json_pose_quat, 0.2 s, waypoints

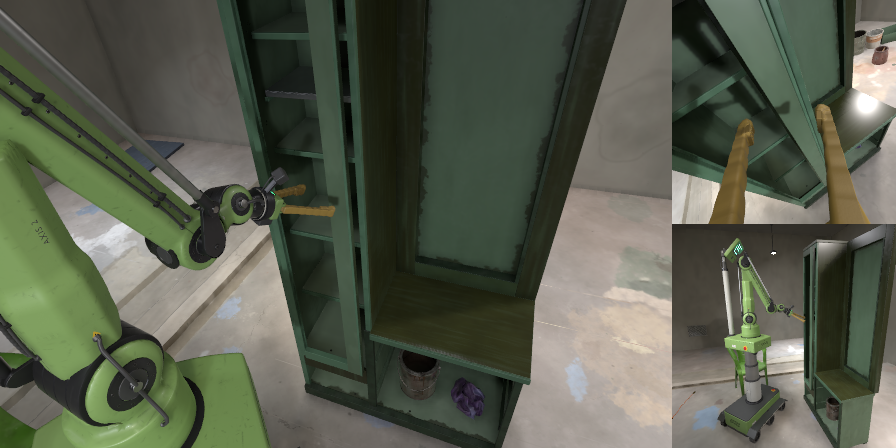R 348 -445 1093, 41 -79 -46, -91 -37 -18, 87. Camera -437 -227 1639, 75 -25 -61, -38 -92 -9
{"arm": {"position": [0.348, -0.445, 1.093], "rotation": [0.222, 0.682, -0.517, 0.468], "gripper": 0.087}}

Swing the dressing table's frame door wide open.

{"arm": {"position": [0.351, -0.463, 1.088], "rotation": [0.255, 0.715, -0.474, 0.446]}}
